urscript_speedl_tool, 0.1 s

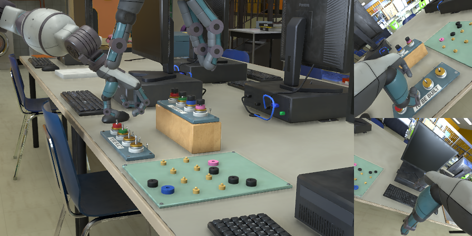R -24 85 750, 0 100 0, 98 0 20, 119, tips 21 -14 152, 30 130 154, 6 130 155. L -153 347 1470, 2 100 -2, -99 2 -17, 21, tips 24 -29 134, 25 -87 135, 9 -55 89. Base. Camera 428, 0 23 97, 100 -1 0

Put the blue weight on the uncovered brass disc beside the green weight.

speedl(in_tool([0.000, 0.000, 0.000, 0.00, 0.00, 0.00]), a=5) # right
rq_move(0) # right
set_thumb([0.000, 0.000, 0.000]) # right
set_index([0.000, 0.000, 0.000]) # right
set_middle([0.000, 0.000, 0.000]) # right
speedl(in_tool([0.232, -0.035, 0.013, 0.08, -0.09, -0.01]), a=5) # left
rq_move(210) # left
set_thumb([0.000, 0.000, 0.000]) # left
set_index([0.000, 0.000, 0.000]) # left
set_middle([0.000, 0.000, 0.000]) # left
set_base([0.000, 0.000, 0.00])
